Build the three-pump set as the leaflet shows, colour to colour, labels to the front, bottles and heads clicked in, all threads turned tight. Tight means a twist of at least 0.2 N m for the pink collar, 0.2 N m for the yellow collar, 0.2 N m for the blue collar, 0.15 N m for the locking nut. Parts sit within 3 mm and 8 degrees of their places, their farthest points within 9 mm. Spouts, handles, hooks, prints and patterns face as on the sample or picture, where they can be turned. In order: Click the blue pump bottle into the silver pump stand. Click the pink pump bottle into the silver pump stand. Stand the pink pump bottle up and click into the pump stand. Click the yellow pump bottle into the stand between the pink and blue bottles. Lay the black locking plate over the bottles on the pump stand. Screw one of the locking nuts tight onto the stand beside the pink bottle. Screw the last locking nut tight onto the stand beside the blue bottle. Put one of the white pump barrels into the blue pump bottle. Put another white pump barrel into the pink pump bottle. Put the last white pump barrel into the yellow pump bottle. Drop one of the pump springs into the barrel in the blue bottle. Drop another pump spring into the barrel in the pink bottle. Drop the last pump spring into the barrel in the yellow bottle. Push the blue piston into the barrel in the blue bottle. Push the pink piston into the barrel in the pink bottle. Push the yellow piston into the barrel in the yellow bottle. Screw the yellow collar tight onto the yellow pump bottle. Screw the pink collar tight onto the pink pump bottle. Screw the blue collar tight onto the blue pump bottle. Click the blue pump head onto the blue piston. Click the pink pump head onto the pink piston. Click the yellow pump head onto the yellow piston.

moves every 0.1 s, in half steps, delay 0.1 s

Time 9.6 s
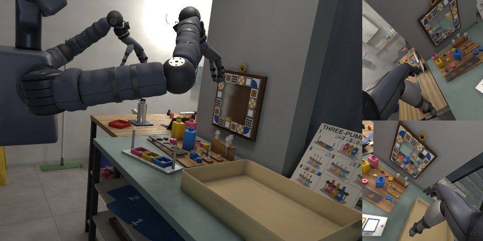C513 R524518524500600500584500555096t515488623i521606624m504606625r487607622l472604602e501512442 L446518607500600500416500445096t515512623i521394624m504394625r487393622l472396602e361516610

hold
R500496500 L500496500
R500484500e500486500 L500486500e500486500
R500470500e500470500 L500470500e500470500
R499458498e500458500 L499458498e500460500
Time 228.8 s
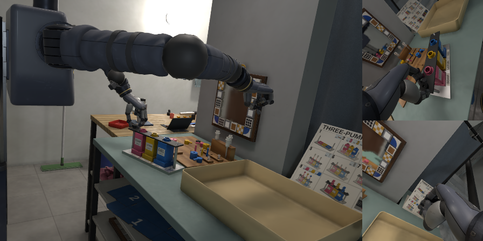C513 R574538501536590523577457548000t521544580i518547624m506544575r490540566l478539560e504500405 L460580562500600500400500508019t518471624i523436624m506437625r491458557l478458551e388491616

L499500498501420502500t500503500i500496500m500496500
L499500498500400500500i500498500
L502500499500394500500m500497500r500500501e593540467
L502502499501390502500t499502500i500499501m500497500r500501503l501501504
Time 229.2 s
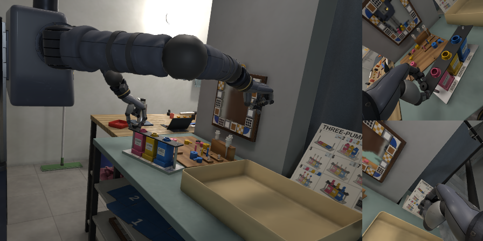C513 R574538501536590523577457548000t521544580i518547624m506544575r490540566l478539560e504500405 L460580562500600499408500460025t518474624i523433624m506434625r490459557l478459552e395500615

L500500500503390501500t498502500i500498501r500501506l500501503e600526450
L497500499503390501500
L499498498503390501500t498501500l500500502e575520449
L499502498501390502500r500500502e571482450
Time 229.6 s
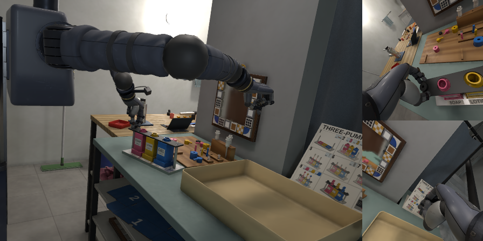C513 R575539501536590523577457548000t521544580i518547624m506544575r490540566l478539560e504500405 L460580562500600499475499403029t516476624i523431625m506431625r491460563l478460555e414507606

Re500502500 L500500500501392502500r500500502e565448448
Re500504500 L500498500503426501500i501499500l500500502e541458465
L499498498503470501500r500499501
Ll501501502
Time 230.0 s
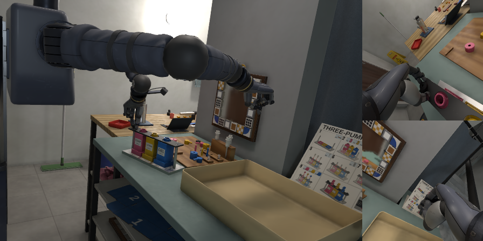C513 R575539501536590524577457548000t521544580i518547624m506544575r490540566l478539560e504500405 L461580562500600500537500407030t515476624i524431625m506431625r490460565l478460558e426501596

hold
hold
L500500500
Lt500495500i500505500m501504500
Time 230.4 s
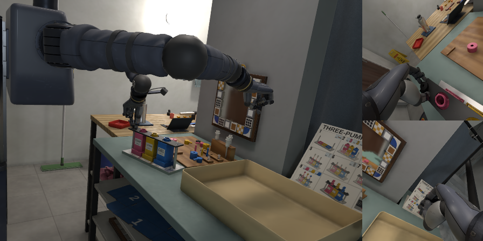C513 R574538501536590523577457548000t521544580i518547624m506544575r490540566l478539560e504500405 L460580562500600500538500407030t515476624i524431625m506431625r491460566l479461559e427501596

L501500502500504500500
L499500503t500495500i500505500m500504500
L499498503500504500500t500496500i500505500m500504500
L498498501500506500500t500499500m500504500
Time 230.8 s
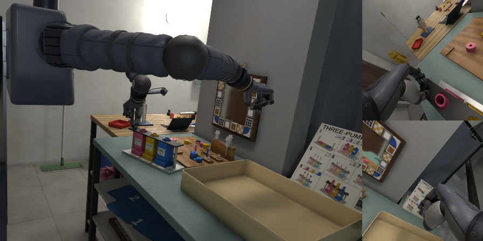C513 R574538501536590523577457548000t521544580i518547624m506544575r490540566l478539560e504500405 L460580562500600500536500407021t515471624i524436625m506435625r491460566l479461559e426501596

L500500500500506500500t500492498i499503499m500502499
L500502500500506500500t501482494i498507497m499506497r499500497l500500498
L500506500500506500500t502474490i498511496m499510495
L500510500500506500500t503474490i498512496r500500497l501500497
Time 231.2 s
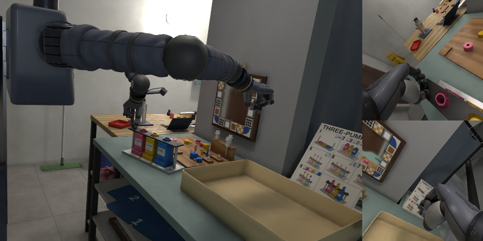C513 R574539501536590524577457548000t521544580i518547624m506544575r490540566l478539560e504500405 L460580562500600500532500405017t515470624i524438625m506437625r490460565l479461559e426501596

L498514501t503474490i498513496m500512496r500500497
L498518501498520501500m500512495l501499498
L499518503498558501500r500500497l500500498e488484511
L499518503498590501500l500500498e476472519
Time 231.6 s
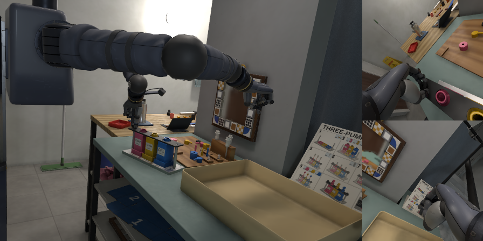C513 R574538500536590524577457548000t521544580i518547624m506544575r490540566l478539560e504500405 L460580562500600500519500402015t517468624i524438625m506437624r490460561l479460555e426500596

L501518502499604503500m500510496r500499497l500500498e467470524
L503518501499606503500
L504518500497608504500t497476491i498513496r500499498l500499498e426502552
L504518498497608504500e402526563
